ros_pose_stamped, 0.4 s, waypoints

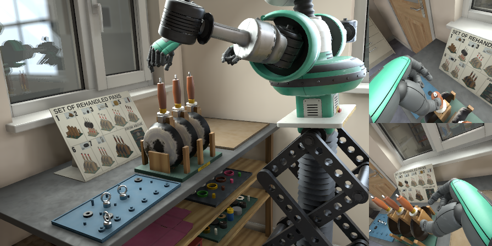R 389 -183 384, 1 88 -47, 100 -2 0, 21, tips 14 22 125, 15 72 126, 6 43 74, -10 40 66, -22 39 59. L 468 205 392, 37 -20 -90, -45 -89 2, 25, tips 14 -19 124, 15 -74 125, 6 -44 74, -10 -40 66, -22 -39 59. Base. Camera -275 1145 490, 55 -80 -25, -83 -56 -6
right_pose: {position: {x: 0.3891, y: -0.1825, z: 0.3835}, orientation: {x: -0.611, y: -0.603, z: -0.366, w: 0.359}}
right_gripper: {position: 0.0209}
right_thumb: {thumb_x: 0.0143, thumb_y: 0.0216, thumb_z: 0.1249}
right_index: {index_x: 0.0155, index_y: 0.0718, index_z: 0.1259}
right_middle: {middle_x: 0.0062, middle_y: 0.0432, middle_z: 0.0737}
right_ring: {ring_x: -0.0098, ring_y: 0.0403, ring_z: 0.0657}
right_little: {little_x: -0.0215, little_y: 0.0388, little_z: 0.0592}
left_pose: {position: {x: 0.4678, y: 0.2048, z: 0.3915}, orientation: {x: 0.950, y: -0.222, z: 0.211, w: 0.058}}
left_gripper: {position: 0.0248}
left_thumb: {thumb_x: 0.0144, thumb_y: -0.0191, thumb_z: 0.1241}
left_index: {index_x: 0.0151, index_y: -0.0744, index_z: 0.1253}
left_middle: {middle_x: 0.0064, middle_y: -0.0435, middle_z: 0.0740}
left_ring: {ring_x: -0.0103, ring_y: -0.0405, ring_z: 0.0660}
left_little: {little_x: -0.0216, little_y: -0.0392, little_z: 0.0595}
base: {forward: 0.0000, left: 0.0000, turn_left: 0.000}

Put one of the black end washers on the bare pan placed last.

right_pose: {position: {x: 0.3894, y: -0.1826, z: 0.3833}, orientation: {x: -0.611, y: -0.603, z: -0.366, w: 0.359}}
right_thumb: {thumb_x: 0.0145, thumb_y: 0.0218, thumb_z: 0.1249}
right_index: {index_x: 0.0154, index_y: 0.0716, index_z: 0.1258}
right_middle: {middle_x: 0.0061, middle_y: 0.0433, middle_z: 0.0739}
right_ring: {ring_x: -0.0099, ring_y: 0.0400, ring_z: 0.0655}
right_little: {little_x: -0.0214, little_y: 0.0396, little_z: 0.0590}
left_pose: {position: {x: 0.4677, y: 0.2049, z: 0.4024}, orientation: {x: 0.950, y: -0.222, z: 0.210, w: 0.058}}
left_gripper: {position: 0.0254}
left_thumb: {thumb_x: 0.0145, thumb_y: -0.0190, thumb_z: 0.1241}
left_index: {index_x: 0.0151, index_y: -0.0753, index_z: 0.1253}
left_middle: {middle_x: 0.0063, middle_y: -0.0436, middle_z: 0.0742}
left_ring: {ring_x: -0.0103, ring_y: -0.0405, ring_z: 0.0661}
left_little: {little_x: -0.0214, little_y: -0.0392, little_z: 0.0596}
base: {forward: 0.0000, left: -0.0002, turn_left: 0.000}
